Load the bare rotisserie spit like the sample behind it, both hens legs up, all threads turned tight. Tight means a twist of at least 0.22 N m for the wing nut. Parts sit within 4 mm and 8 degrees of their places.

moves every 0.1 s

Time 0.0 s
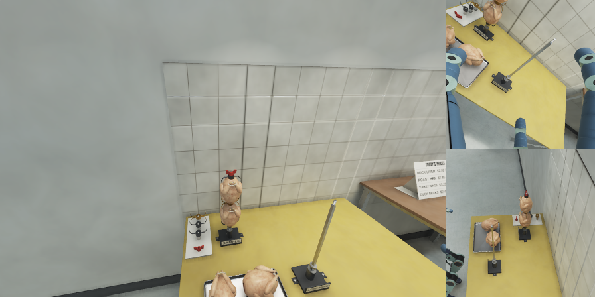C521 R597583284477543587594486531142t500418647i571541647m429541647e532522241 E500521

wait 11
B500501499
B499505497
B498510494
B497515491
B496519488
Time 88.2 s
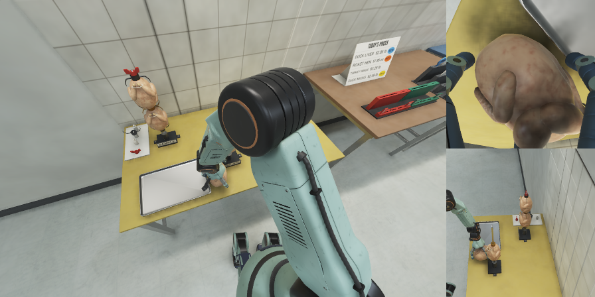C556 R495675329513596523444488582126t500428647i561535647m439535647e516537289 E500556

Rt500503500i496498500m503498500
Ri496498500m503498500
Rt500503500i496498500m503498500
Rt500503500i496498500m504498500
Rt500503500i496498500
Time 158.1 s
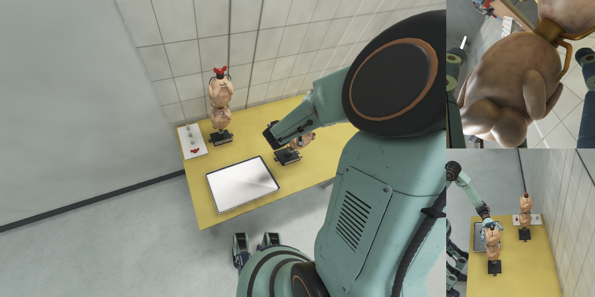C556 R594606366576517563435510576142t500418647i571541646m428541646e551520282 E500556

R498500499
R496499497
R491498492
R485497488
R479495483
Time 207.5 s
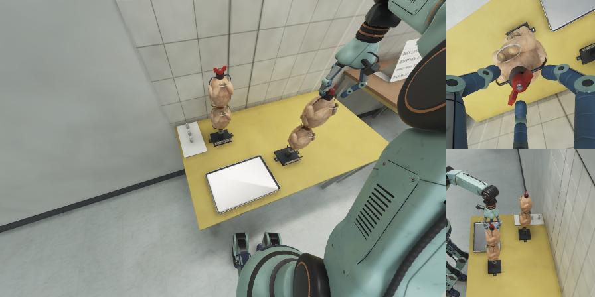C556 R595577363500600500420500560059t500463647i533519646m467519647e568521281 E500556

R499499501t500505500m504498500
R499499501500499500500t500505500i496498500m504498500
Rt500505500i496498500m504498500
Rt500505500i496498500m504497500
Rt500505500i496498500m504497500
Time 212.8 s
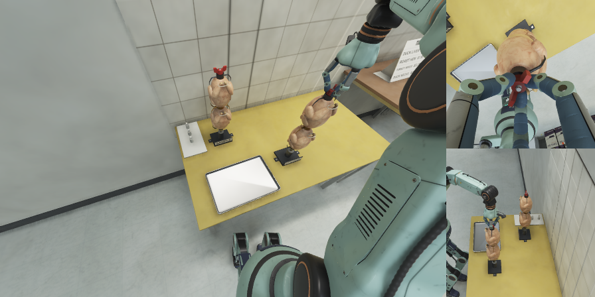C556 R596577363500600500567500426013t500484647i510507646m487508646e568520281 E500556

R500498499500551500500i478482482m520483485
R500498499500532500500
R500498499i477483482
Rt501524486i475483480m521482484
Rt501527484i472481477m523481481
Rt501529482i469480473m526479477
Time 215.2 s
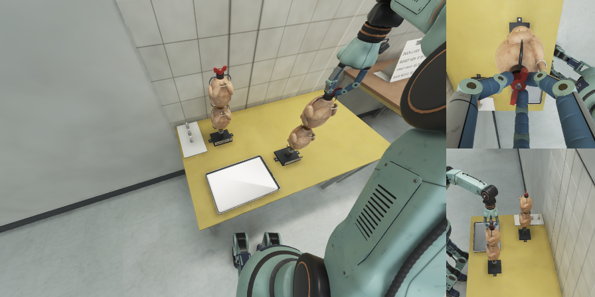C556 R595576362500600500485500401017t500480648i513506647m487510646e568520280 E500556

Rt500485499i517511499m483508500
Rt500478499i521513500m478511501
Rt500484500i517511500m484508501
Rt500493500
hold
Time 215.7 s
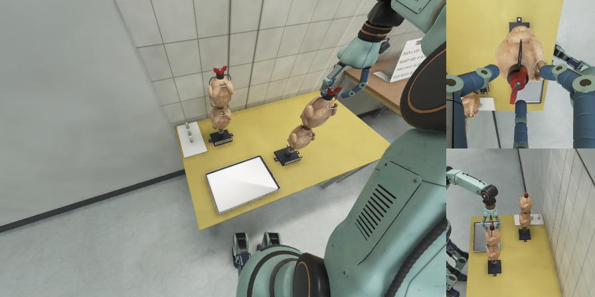C556 R595576362500600500484500401061t500460647i533518647m467519646e568520280 E500556

R500500500500498500500t500501500
R500500501500486500500
R500500502500471500500
R500501501500457500500
R500500500500448500500
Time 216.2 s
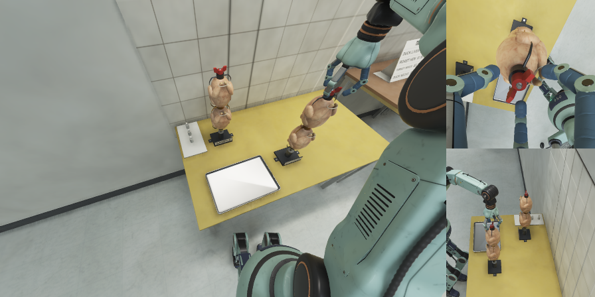C556 R595576363500600500515500401062t500461647i534519647m467520646e568520281 E500556

R500500500500444501500
R500500500500443501500
R500500500500443501500
R500500500500443500500
R500500500500443500500
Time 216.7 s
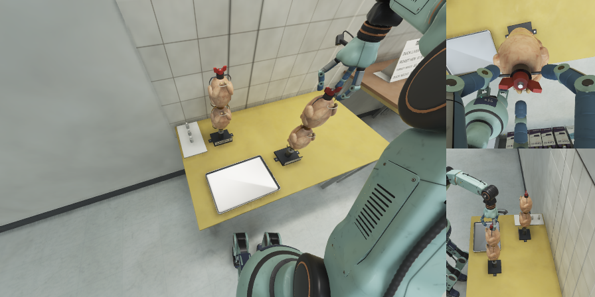C556 R595576363500600500594500465062t500461647i534519647m467520646e568520281 E500556

R500500500500442501500
R500500500500443501500
R500500500500443501500
R500499500500443501500
R500500500500443500500
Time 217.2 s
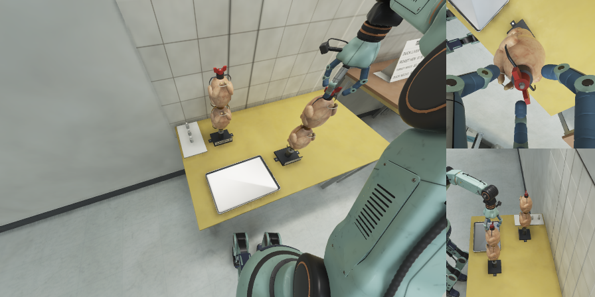C556 R595576363500600500566500575062t500461647i534519647m467520646e568520281 E500556

R500500501500443500500
R500500502500446501500
R500500501500466501500
hold
R500500500
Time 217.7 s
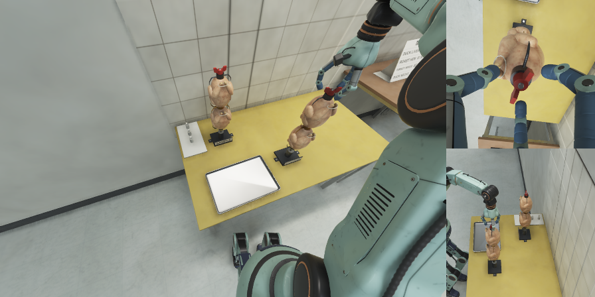C556 R595576363499600500500500600062t500461647i534519647m467520646e568521281 E500556

hold
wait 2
R500501500
R500502501
hold
hold
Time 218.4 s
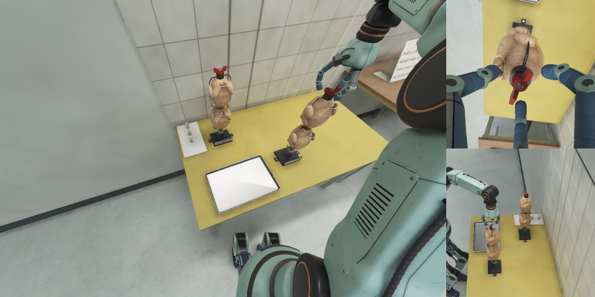C556 R595577364500600500500500600062t500461647i534519647m467520646e568521281 E500556

hold
R499500501500498499500t500505500i496498500m504497500
R499500502500496499500
R499500501t500505500i496498500
Rt500505500i496498500m504498500
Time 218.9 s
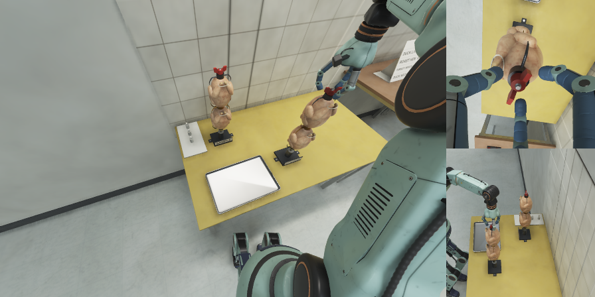C556 R595577364500600500496500600053t500466647i531517646m470517646e568521282 E500556

Rt500505500i496498500m504498500
Rt500505500i496498500m504498500
Rt500505500i496498500m504498500
Rt500505500i496498500m504498500
Rt500505500i496498500m504498500
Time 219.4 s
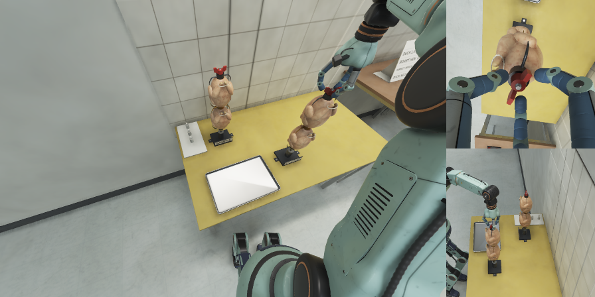C556 R595577364500600500496500600038t500474647i524514646m476514646e568521282 E500556

Rt500505500i496498500m504498500
Rt500505500i496498500m504498500
Rt500505500i496498500m504498500
Rt500505500i496497500m504498500
Rt500505500i496497500m504497500
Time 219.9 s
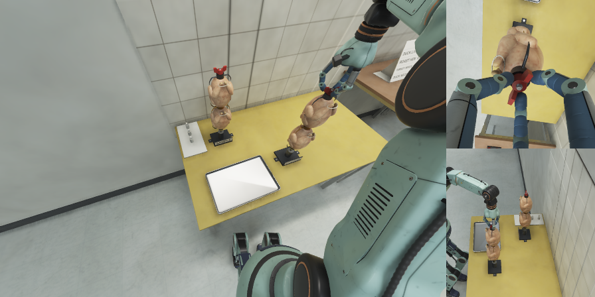C556 R595577364500600500496500600025t500482647i519511647m481511646e568521282 E500556

Rt500505500i496497500m504497500
Rt500500499i496498500m504497500
Rt500499500i499500500m504497500
Rm505497500
Rm505497500
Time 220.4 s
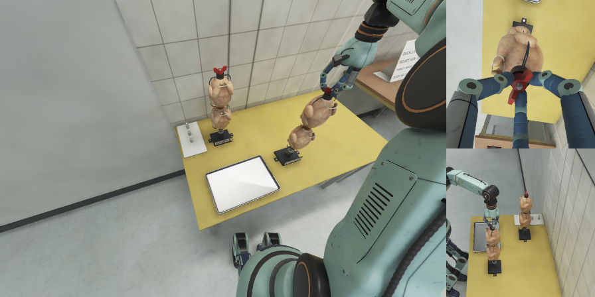C556 R595577364500600500496500600020t500481647i516510647m486508647e568521282 E500556

Ri501500500m505497500
Rt500507497i493496497m507495496
R500500500t500519491i479488488m520488486
Rt500528483i469482477m530482474
Rt500527483m529481474
R500499500t500521488i479486485m522485482
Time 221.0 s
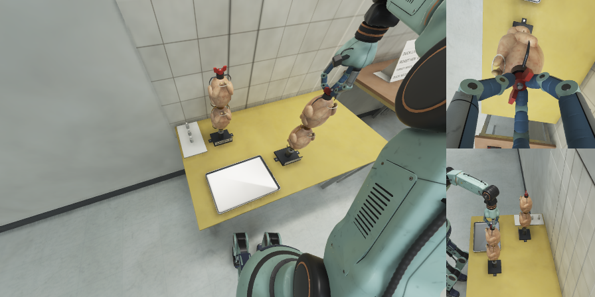C556 R595577364500600500497500600012t500484646i512508645m490507646e568521282 E500556

R500498500500502500500m522484483
R500498500500512500500
R500499500501525500500
R501499500501535500500t500522487i477486483m522482481
R501498499500540500500t500525485i473485480m524479478
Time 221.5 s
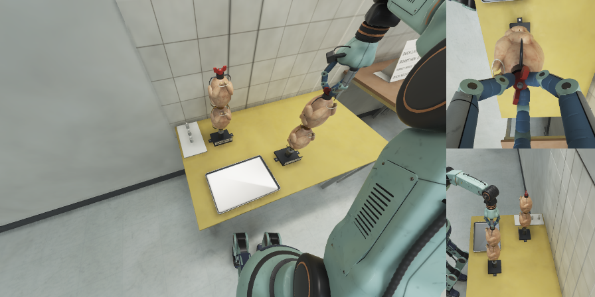C556 R595577364500600500529500596013t500484646i515506645m493510645e568521282 E500556

R500499500500542499500t500527483i468485476m524476476
R500499500500540499500t500528482i466485474m524475475
R500498500500525500500m522474475
R500499500500510500500i465487473
Rm521473475
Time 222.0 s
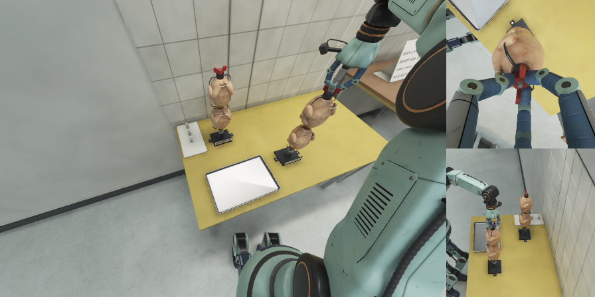C556 R596577364500600500574500568013t500484646i516504645m495510645e568521282 E500556

hold
R500498501501502500500t501528482i464488473m520472475
R500498500501513500500
R500498499500526499500t501528482m519471475
R500498499500532499500
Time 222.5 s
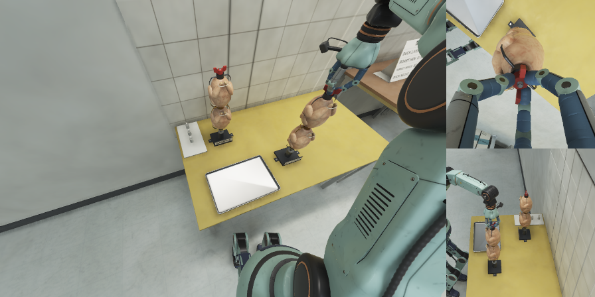C556 R596577363500600500586500552013t500484646i516504645m495510645e568521281 E500556

R500498499501531500500t501528482i464489474m519470475
R500498499501519500500
R500498500500507499500t501528482i463490474m518468475
Rt501528482m517468475
Rt502529482i463491474m517467475
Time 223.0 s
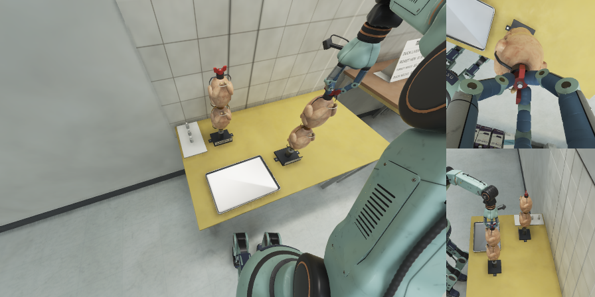C556 R596577363500600500597500526013t500484646i516504645m495510645e568520281 E500556

R500498500500504500500t502529482
R499498499500514500500t502529482m516466475
R499498498500525499500t502529482i463492474
R499498498500530499500t502529482m516465475
R498498498500529499500t502529482m515465475
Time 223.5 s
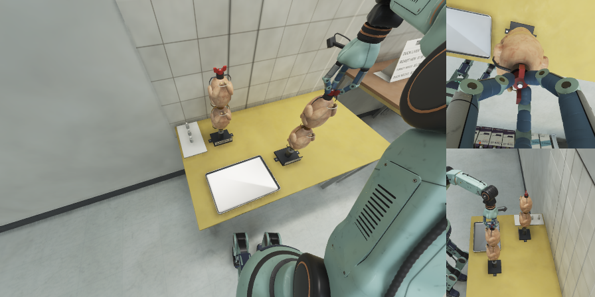C556 R596577362500600500600500503013t500484646i516504645m495510645e568520280 E500556

R499498498500519499500t502529482i462493474m515464475
Rt502529482
Rt503529481
Rt503529481i462494473
R499498499500505500500t503529481
